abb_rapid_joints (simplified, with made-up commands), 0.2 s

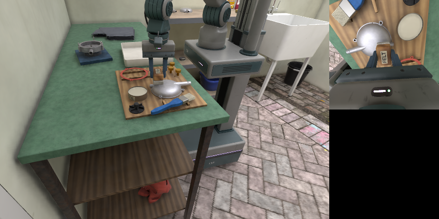R joints -31 31 11 109 -8 41 -35, 433 304 890, 0 0 -100, 99 -15 0, 37. Torso joints 495. Base. Camera 577 917 1195, -22 -77 -60, -97 25 3
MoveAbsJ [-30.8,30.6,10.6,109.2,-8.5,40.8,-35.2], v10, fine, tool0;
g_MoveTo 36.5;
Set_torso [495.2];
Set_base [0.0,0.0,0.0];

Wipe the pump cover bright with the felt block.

MoveAbsJ [-31.1,29.4,10.5,111.8,-8.8,39.3,-34.5], v60, fine, tool0;
g_MoveTo 0.5;
